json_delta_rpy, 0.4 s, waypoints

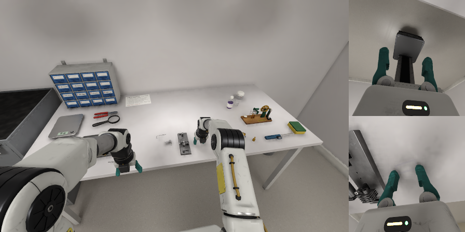R 620 -271 766, 20 0 -98, 0 -100 0, 36. L 387 110 927, 0 0 -100, 0 -100 0, 72. Camera 27 -15 1493, 76 -13 -64, -17 -99 0

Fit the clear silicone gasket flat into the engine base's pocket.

{"right": {"position": {"x": -1.1, "y": 0.4, "z": 0.8}, "rotation": {"roll": 0.0, "pitch": 0.2, "yaw": 0.3}, "grip": 0.58}, "left": {"position": {"x": 0.3, "y": -0.2, "z": 0.0}, "rotation": {"roll": 0.0, "pitch": -0.1, "yaw": 0.0}}}
